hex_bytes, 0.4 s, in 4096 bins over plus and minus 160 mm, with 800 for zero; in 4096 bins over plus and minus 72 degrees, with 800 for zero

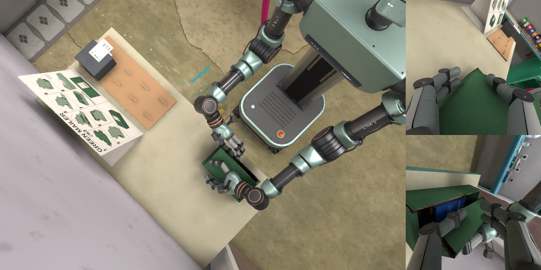R 133 1360 99, 50 49 -71, 59 -80 -13, 25, tips 0 -21 145, 12 20 146, -12 21 147. L 37 1398 34, -71 55 45, 15 -51 85, 46, tips 0 33 146, 12 -31 147, -12 -31 147. Base. Camera 2337, 0 99 13, 100 0 0

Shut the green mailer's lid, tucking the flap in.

87576885C800800800C7F8008008008008008008008008007DE8118018037FF8A8A558007FC7F4800800800800800800800800800
